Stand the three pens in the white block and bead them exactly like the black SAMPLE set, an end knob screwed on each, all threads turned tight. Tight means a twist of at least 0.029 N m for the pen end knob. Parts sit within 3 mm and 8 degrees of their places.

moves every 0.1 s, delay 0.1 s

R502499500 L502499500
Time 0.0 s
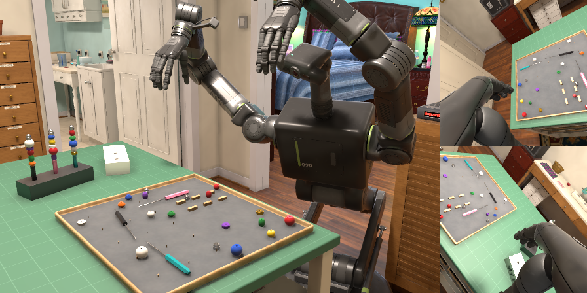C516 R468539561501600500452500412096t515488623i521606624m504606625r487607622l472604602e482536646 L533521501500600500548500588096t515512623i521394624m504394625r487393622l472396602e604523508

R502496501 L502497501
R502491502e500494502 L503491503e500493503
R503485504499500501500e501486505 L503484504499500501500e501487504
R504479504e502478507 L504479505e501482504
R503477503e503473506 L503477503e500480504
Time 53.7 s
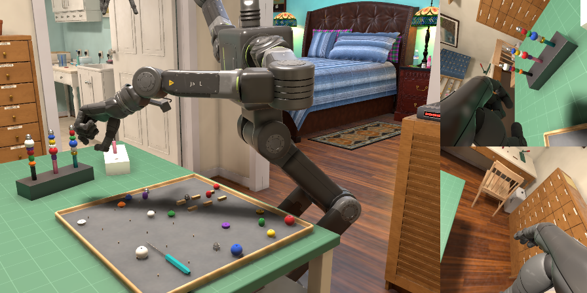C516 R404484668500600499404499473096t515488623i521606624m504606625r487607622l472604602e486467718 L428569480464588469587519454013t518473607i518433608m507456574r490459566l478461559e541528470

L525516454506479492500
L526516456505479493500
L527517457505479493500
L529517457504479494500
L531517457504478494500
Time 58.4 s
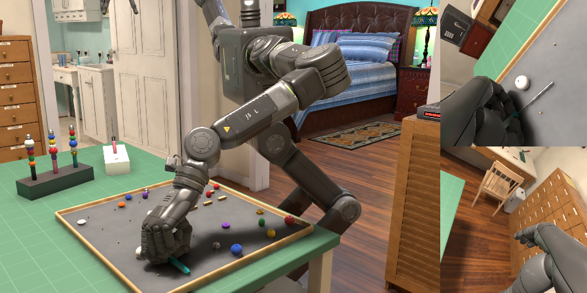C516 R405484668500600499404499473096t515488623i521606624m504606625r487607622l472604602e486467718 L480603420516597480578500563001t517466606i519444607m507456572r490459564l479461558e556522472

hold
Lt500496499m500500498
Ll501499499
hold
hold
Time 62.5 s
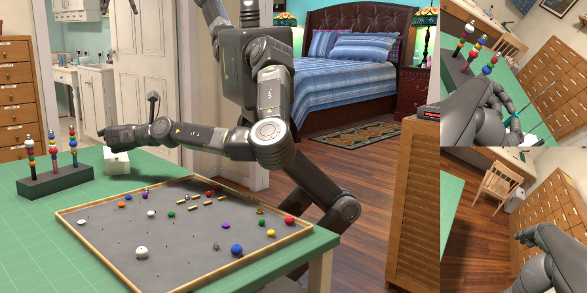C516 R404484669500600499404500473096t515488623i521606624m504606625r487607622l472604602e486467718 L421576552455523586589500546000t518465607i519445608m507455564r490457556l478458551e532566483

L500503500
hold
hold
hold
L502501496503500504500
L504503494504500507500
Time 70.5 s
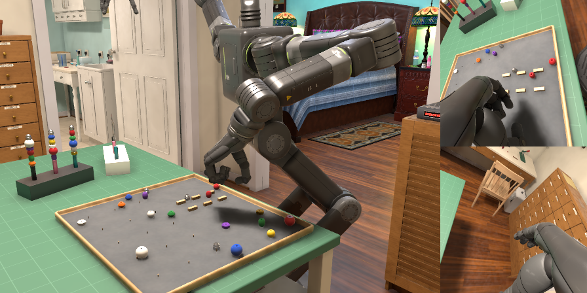C516 R405484668500600499404499473096t515488623i521606624m504606625r487607622l472604602e486467718 L513589472515599502590487459014t518474607i517433608m506456574r490460566l479461559e592510491

L528521494500508511500
L517516497499505508500
L508510499499502504500
L503504499499501502500
hold
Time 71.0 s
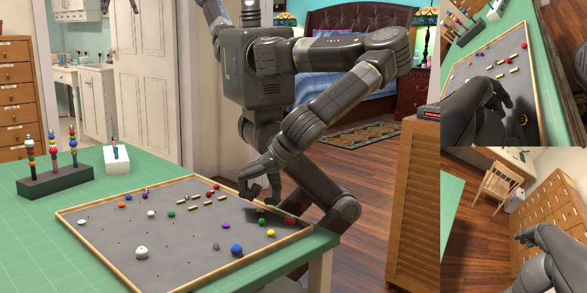C516 R405484668500600499404499473096t515488623i521606624m504606625r487607622l472604602e486467718 L524597470500600500587500450014t518474607i517433608m506456574r490460566l479461559e598514496

hold
hold
L498505501
L497511501
L497513500
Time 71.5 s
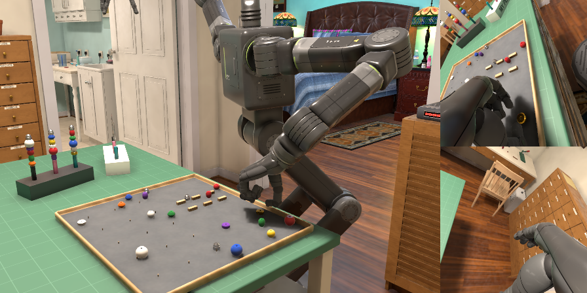C516 R405484668500600499404499473096t515488623i521606624m504606625r487607622l472604602e486467718 L524599470500600499587500450014t518474607i517433608m506456574r490460566l479461559e597515495

L498511500
L498508500
L499505500
hold
hold
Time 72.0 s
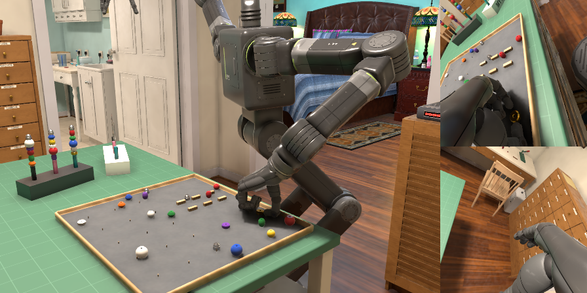C516 R405484668500600499404499473096t515488623i521606624m504606625r487607622l472604602e486467718 L523604470500600499587500450014t518474607i517433607m506456574r490460566l479461559e596517494

hold
Lt499500500
hold
L500500501
hold
hold
Li499500501
hold
Lt501500500
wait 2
Lt500495500i500505501
Li501505500
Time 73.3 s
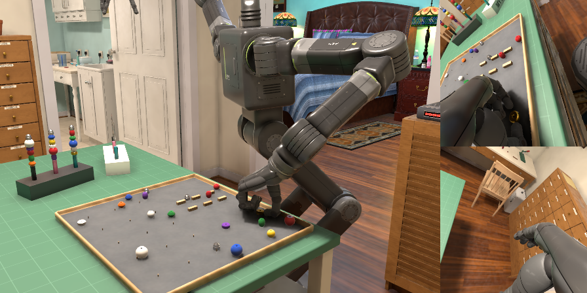C516 R405484668500600499404499473096t515488623i521606624m504606625r487607622l472604602e486467718 L523603470500600499587500450013t518473607i517433608m506456574r490460566l479461559e596517494

Li501505500
L500501500t500498500i501505500
Li500505500
Lt500502499i500501499
Lt500499498i500502498m500500498r500500498l500500498
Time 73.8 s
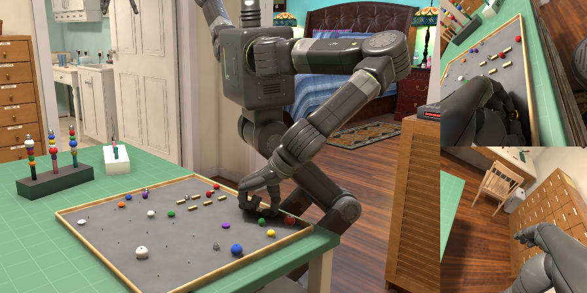C516 R405484668500600499404499473096t515488623i521606624m504606625r487607622l472604602e486467718 L523603471500600499587500450006t517469607i518439608m506456574r490460566l479461559e596517494

Lt500497498m500500497r500500497
Lt501495498i501504499m500500497l501500497
Lt500497499i500503500m500500497r500500497
Lt500499500i500502500m500500497r500500497l501500498
Lm500500497l500500498
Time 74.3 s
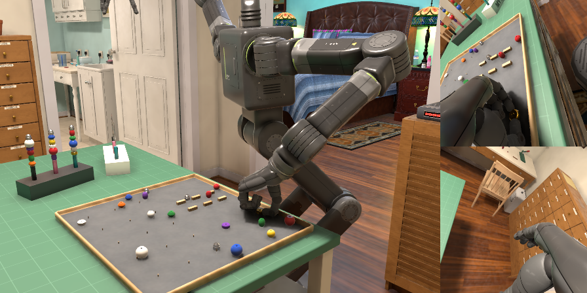C516 R405484668500600499404499473096t515488623i521606624m504606625r487607622l472604602e486467718 L524604471500600499587500450005t518468605i518440607m506456570r490460563l479461556e596517494

Li500503499m500500497r500500497
L499498500t500498499m500500497l500499498
L499494500i501504499m500500497r500499497l500499498
L497487502
L495481504i500503500m500499499r500499499l500499499
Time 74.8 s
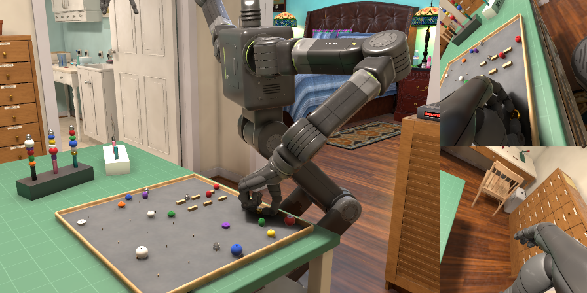C516 R405484668500600499404499473096t515488623i521606624m504606625r487607622l472604602e486467718 L524602470500600499587500450004t518468606i518440607m506456565r490459559l479460553e597516495

L486479511t500499499m500500501l500500501
L473481522m500500502r500499501
L463482530m500500503
L460482532
L460483531e485498487
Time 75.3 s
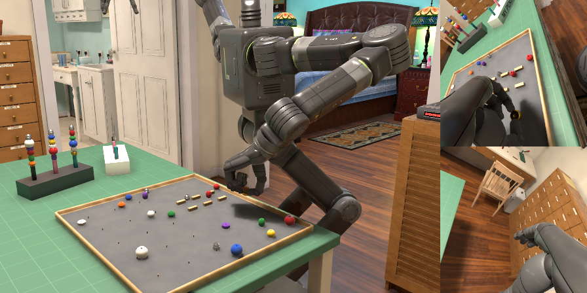C516 R405484668500600499404499473096t515488623i521606624m504606625r487607622l472604602e486467718 L511592480500600499587500450004t518468606i518440608m506456567r490458559l478459554e593511492

L460483532r500501501l501500501
L460482532
L462482532501500500500
L461482532
L461483532
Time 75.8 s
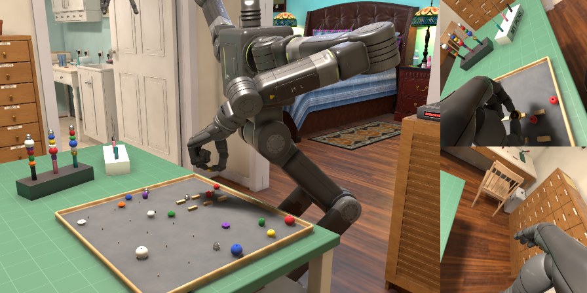C516 R405484668500600499404499473096t515488623i521606624m504606625r487607622l472604602e486467718 L491583496500600499587500450004t518468606i518440608m506456568r490459560l479459555e581511483

L460483533
L460484532
L460484532
L461484532
L460484532
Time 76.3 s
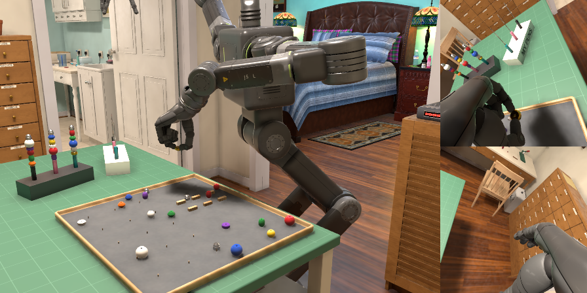C516 R405484668500600499404499473096t515488623i521606624m504606625r487607622l472604602e486467718 L469575513500600500587500450004t518468606i518440608m506456568r490459560l479459555e559519472

L460485532
L460486532
L460486533e440509501
L460487533e440505506
L460488533e440503511
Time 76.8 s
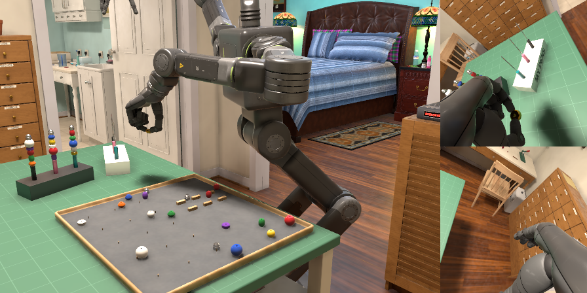C516 R404484668500600499404499473096t515488623i521606624m504606625r487607622l472604602e486467718 L448567529500600500587500450004t518468606i518440608m506456568r490459560l479459555e527526470

L461490533
L461491533
L464494529
L471497524
L480498517i501503498
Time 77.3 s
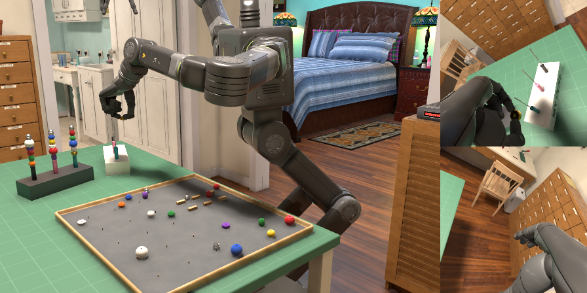C516 R404484668500600499404500473096t515488623i521606624m504606625r487607622l472604602e486467718 L427563545501600500587499450004t518468606i518440608m506456568r490459560l479459555e501527479

L489498509
L495499503
hold
hold
hold
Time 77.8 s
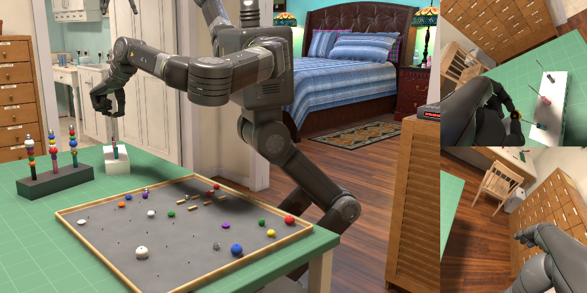C516 R404484668500600499404500473096t515488623i521606624m504606625r487607622l472604602e486467718 L422563549500600500587500450004t518468606i519440607m506456568r490459560l479459555e497527481

L501499500
hold
hold
L502499499
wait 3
L500500499
L500503499
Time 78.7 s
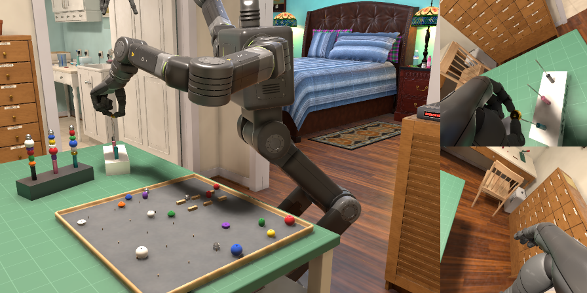C516 R404484668500600499404500473096t515488623i521606624m504606625r487607622l472604602e486467718 L422563549500600500587500450004t518468606i519440607m506456568r490459560l479459555e497528481

L500505498
L501505498
L501504499
L501504500
L501504500
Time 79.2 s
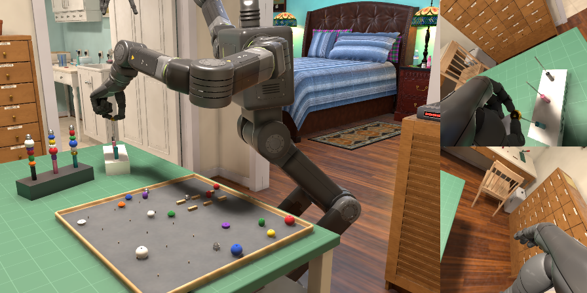C516 R404484668500600499404500473096t515488623i521606624m504606625r487607622l472604602e486467718 L422565548500600500587500450004t518468606i519440607m506456568r490459560l479459555e498529480

L501504500
L501503499
L500502499
hold
hold
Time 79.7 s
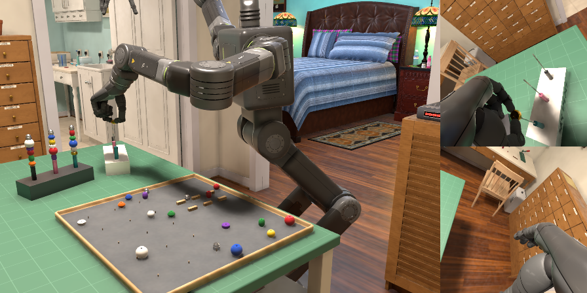C516 R404484668500600499404500473096t515488623i521606624m504606625r487607622l472604602e486467718 L422567548500600500587500450004t518468606i519440607m506456568r490459560l479459555e498530480

L501499500
L501500500
L501506500
L501513500
L501522500
L501528499e503509500
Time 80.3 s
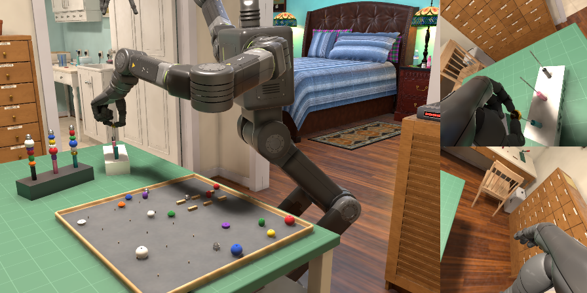C516 R404484669500600499404500473096t515488623i521606624m504606625r487607622l472604602e486467718 L422573548500600500587500450004t518468606i519440607m506456568r490459560l479459555e498532481

L501528499
L500523499
L500515500
L500508500
hold
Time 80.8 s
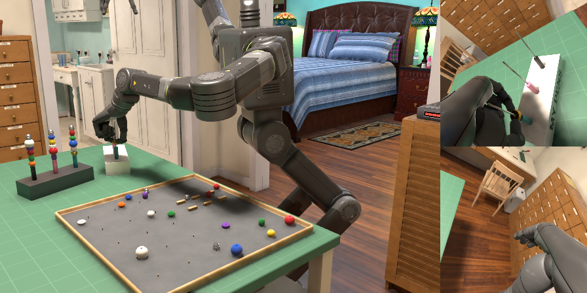C516 R404484668500600499404500473096t515488623i521606624m504606625r487607622l472604602e486467718 L422583548500600500587500450004t518468606i519440607m506456568r490459560l479459555e499536481

hold
hold
Lt500499500i500501500
Lt500500499i500501500
Lt500501500i500499500
Lt500502500i500498500
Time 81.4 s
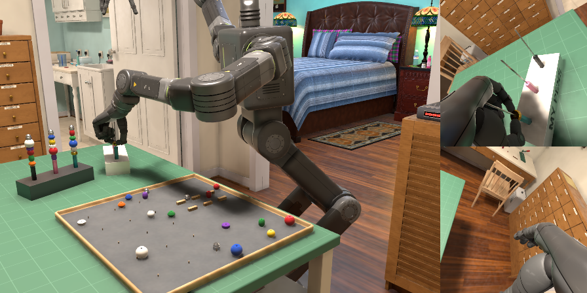C516 R404484668500600499404500473096t515488623i521606624m504606625r487607622l472604602e486467718 L422584548500600500587500450005t518468606i518440608m506456568r490459560l479459555e499536481

Lt500503501i500497500
Lt500504500i500495500m500500501r500500501
Li499495500m500500503r500500502l500500502
Lm500501505r500501503
Lr500501503l500500502
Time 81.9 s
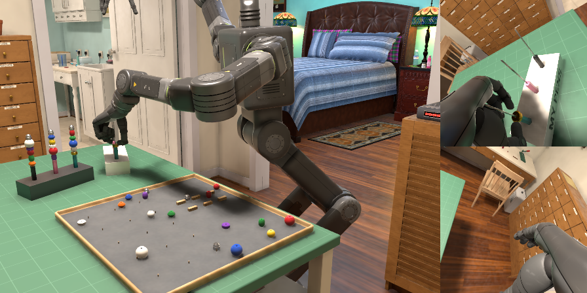C516 R404484668500600499404500473096t515488623i521606624m504606625r487607622l472604602e486467718 L422584548500600500587500450012t518473606i518434608m506456571r490459562l479460556e499536481

Lm500500503r500501503l500500502
hold
Lm500500501r500500502
L501495500m500500501l500501501
L501488500
L501478499
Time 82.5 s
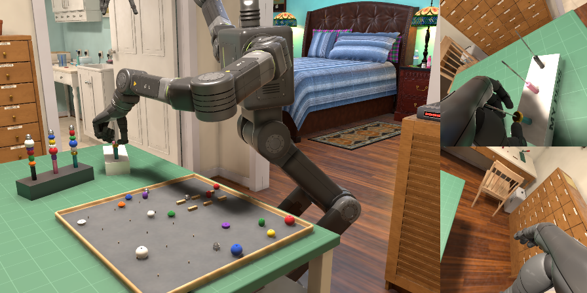C516 R404484668500600499404500473096t515488623i521606624m504606625r487607622l472604602e486467718 L422582548500600500587500450013t518473606i518433608m506457574r490460566l478460559e499535481

L501469499l500501501
L502462497
L503458494
L508467482
L515487467500499500500e529490484
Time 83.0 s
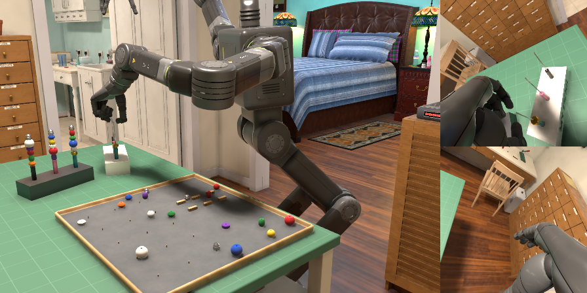C516 R404484669500600499404500473096t515488623i521606624m504606625r487607622l472604602e486467718 L423565546500600500587500450013t518473606i518433608m506456574r490460566l478461560e499529480

L520504456
L521513454500498500500
L521516454
L520517455500499499500
L520518456500498499500
